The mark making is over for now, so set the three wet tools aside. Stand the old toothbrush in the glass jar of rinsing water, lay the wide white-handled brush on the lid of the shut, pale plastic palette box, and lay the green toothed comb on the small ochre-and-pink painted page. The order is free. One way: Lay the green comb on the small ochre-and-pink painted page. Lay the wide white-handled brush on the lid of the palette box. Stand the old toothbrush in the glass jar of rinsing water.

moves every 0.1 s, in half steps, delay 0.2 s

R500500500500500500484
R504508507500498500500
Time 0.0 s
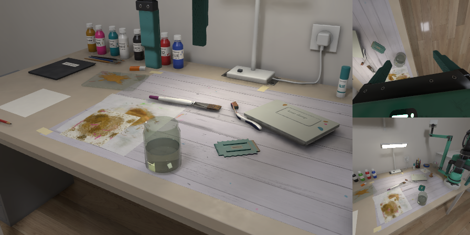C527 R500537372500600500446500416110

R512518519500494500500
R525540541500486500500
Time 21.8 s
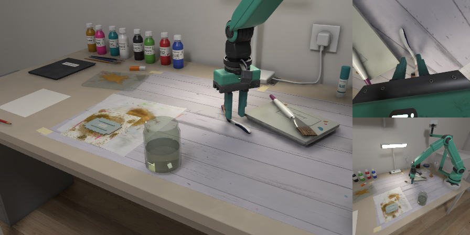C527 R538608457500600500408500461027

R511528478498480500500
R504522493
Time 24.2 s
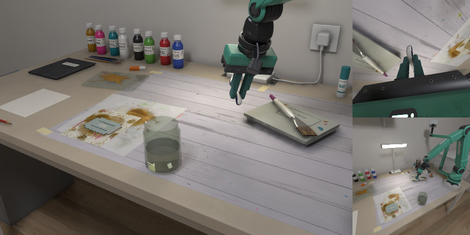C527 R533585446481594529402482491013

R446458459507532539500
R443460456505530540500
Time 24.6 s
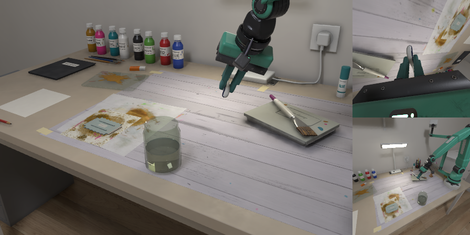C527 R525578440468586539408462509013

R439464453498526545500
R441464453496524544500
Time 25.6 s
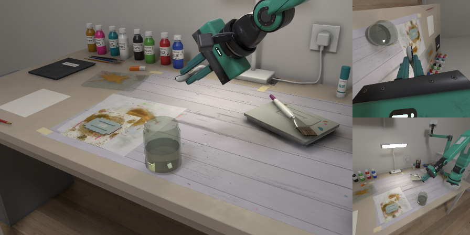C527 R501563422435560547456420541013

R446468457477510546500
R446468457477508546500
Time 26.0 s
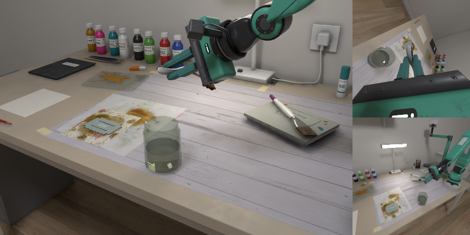C527 R492558415424548545480418554013

R448470459474504543500
R450470460472502543500
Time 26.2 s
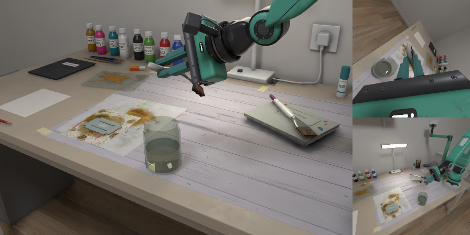C527 R488556411420541543491420560013

R451474462472502541500
R460482468478500534500
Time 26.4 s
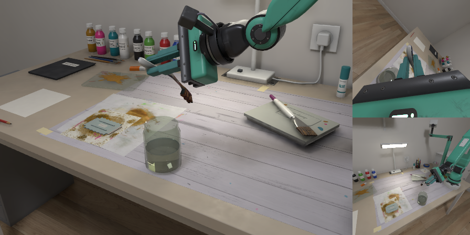C527 R484553408415534541501425566013

R472488477484500525500
R485494486491500514500
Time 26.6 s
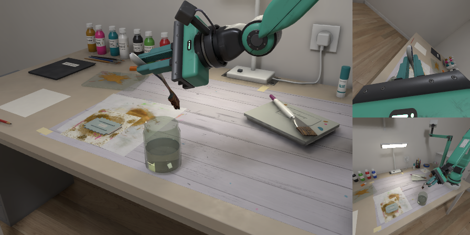C527 R480551405412528539510431572013

hold
hold
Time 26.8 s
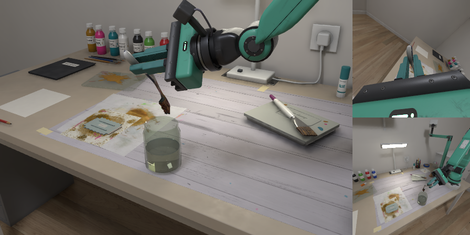C527 R479551404411525538513434574013

hold
hold
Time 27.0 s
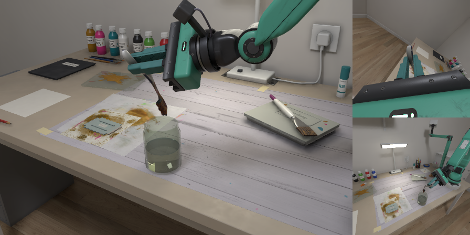C527 R478550403410524537514435575013

R500514500
R501532502
R503560503
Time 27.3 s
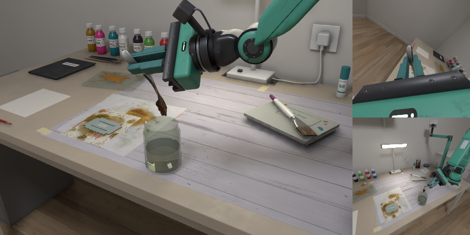C527 R478551403410524537514435575013

R505582503
R505598503500502500500
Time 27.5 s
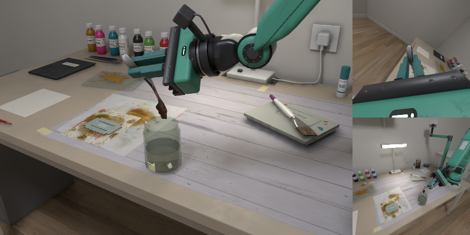C527 R478555404411524538514435575013

R505602505
R505592503
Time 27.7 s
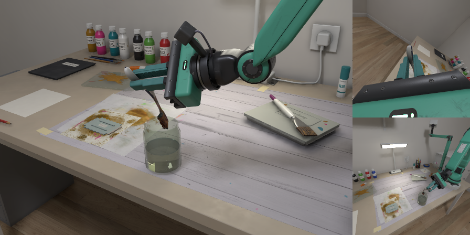C527 R479563404411524538514435575013

R505578503
R503558503
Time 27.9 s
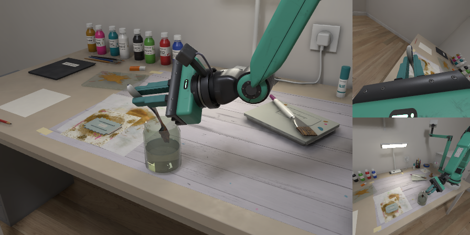C527 R479571404411524538514435575013

R503542503
R501524502
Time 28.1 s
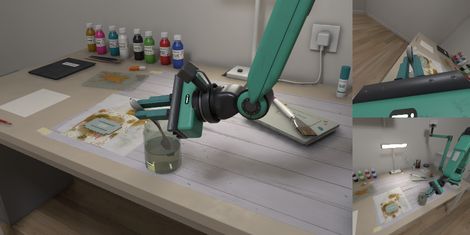C527 R480577404411524538515435575013

R502512500
R500504500
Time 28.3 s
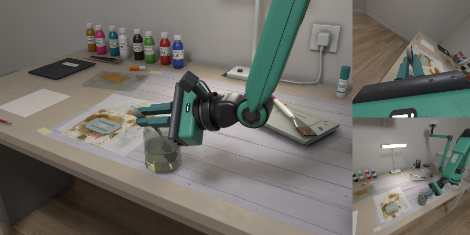C527 R480579404411524539515435575013

hold
hold
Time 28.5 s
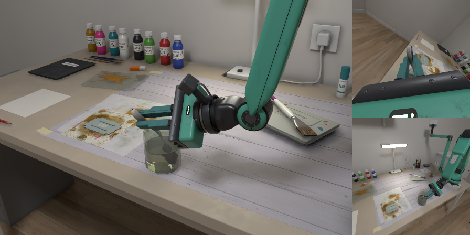C527 R480580405411524539515435575013

R500500500500500500527
hold
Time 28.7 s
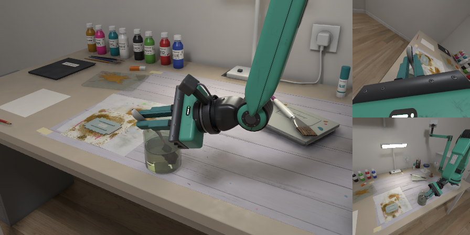C527 R480580404411524539515435575013

hold
hold
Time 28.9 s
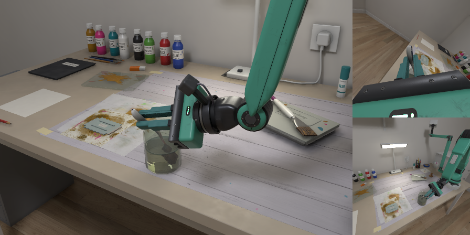C527 R480580404411524539515435575031

R500498500
R505490497497500495500
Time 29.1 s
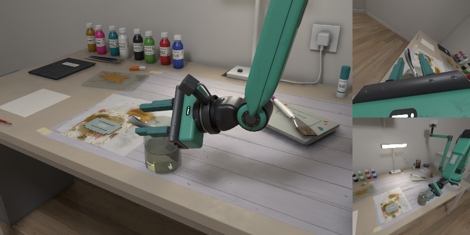C527 R480580404411524539515435575040

R514478495494500490500
R525458489492500482500
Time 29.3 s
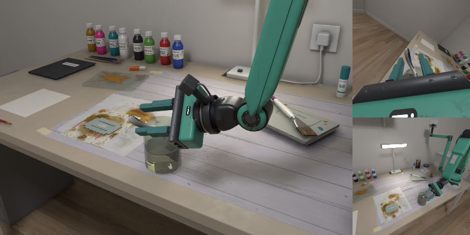C527 R480579404411525539514435575040

R534442485489500475500
R544428479488500473500
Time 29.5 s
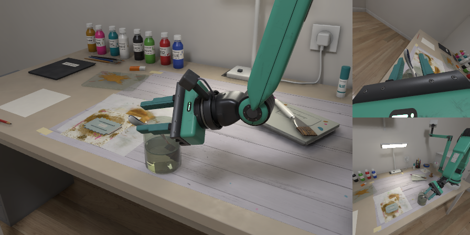C527 R481577404412529538512436576040

R551422477488500473500
R548430478489500477500
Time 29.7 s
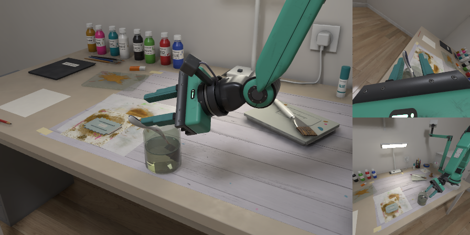C527 R485571402415537537507438578040

R539446484492500482500
R523466489
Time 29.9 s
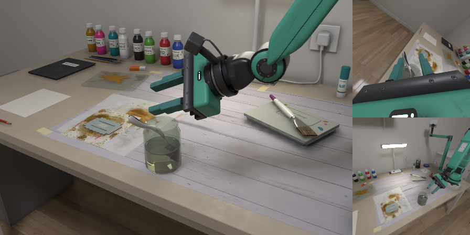C527 R489564400418544536502440580040

hold
hold
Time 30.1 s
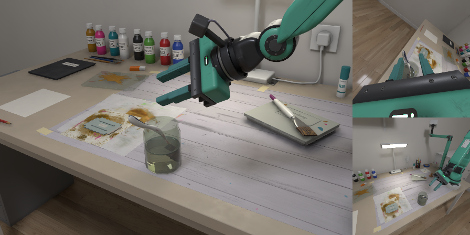C527 R492561399420548535500441581040

hold
hold
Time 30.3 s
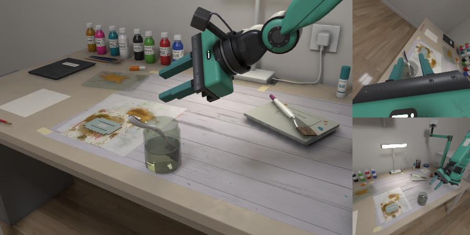C527 R492560399420549535499442581040

hold
hold
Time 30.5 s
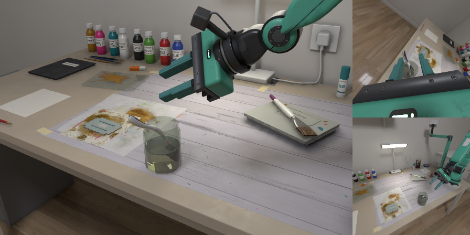C527 R492560399420549535499442581040

hold
hold
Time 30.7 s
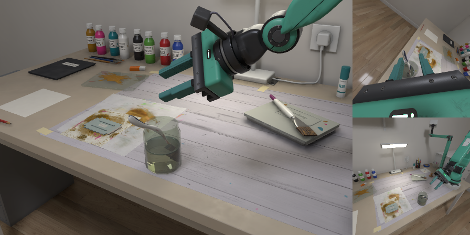C527 R492560399420549535499442581040

hold
hold
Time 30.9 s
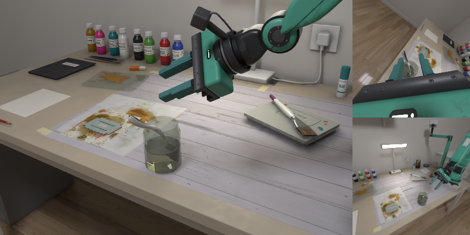C527 R492560399420549535499442581040

hold
hold
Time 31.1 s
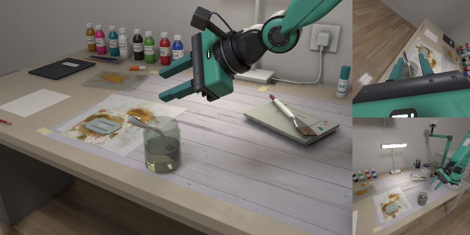C527 R492560399420549535499442581040

done
